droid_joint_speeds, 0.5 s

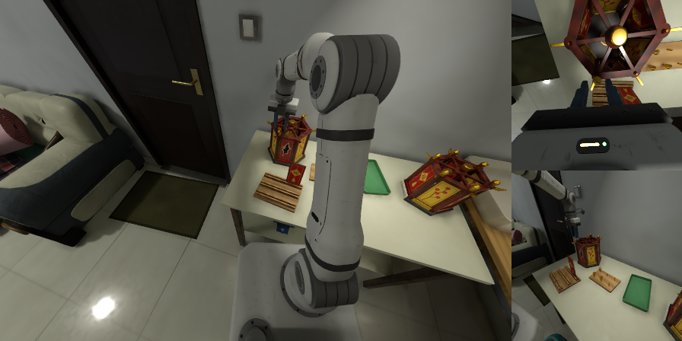R joints -8 27 89 0 64 23, 619 76 242, 0 0 -100, -26 -96 0, 32. Torso joints 462. Base. Camera -1 154 706, 62 3 -79, 5 -100 0

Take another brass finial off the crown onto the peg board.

[0.00, 0.06, 0.10, 0.00, -0.16, 0.00, 0.71, 0.000, 0.000, 0.000, 0.000]
